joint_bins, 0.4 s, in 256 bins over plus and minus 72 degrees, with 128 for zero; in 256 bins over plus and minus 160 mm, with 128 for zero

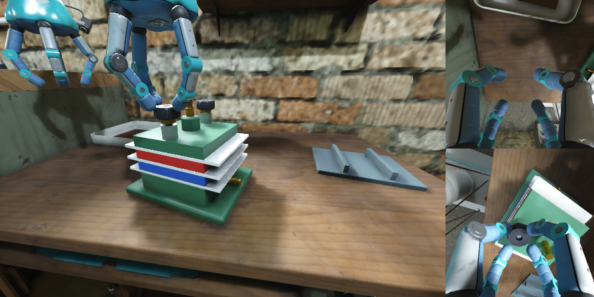R joints 116 10 -76 80 106 -87 120, 366 120 150, 0 0 -100, 90 -44 0, 30, tips 0 -22 122, 21 0 122, 0 22 122, -22 0 122. L joints 96 85 -75 106 -73 93 1, 453 367 171, -1 0 -100, 76 -66 -1, 49, tips 0 31 123, 31 0 123, 0 -31 123, -32 0 123. Torso joints 267. Base. Head 10 22. Camera 171 16 171, 91 16 -37, 18 -98 0

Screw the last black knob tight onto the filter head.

124 127 134 127 123 122 37 76 128 126 129 130 128 129 128 129 129 127 128 129 128 128 128 128 128 128 128 99 128 128 128 128 128 128 128 128 128 128 128 128 128 128 128 128 128 128
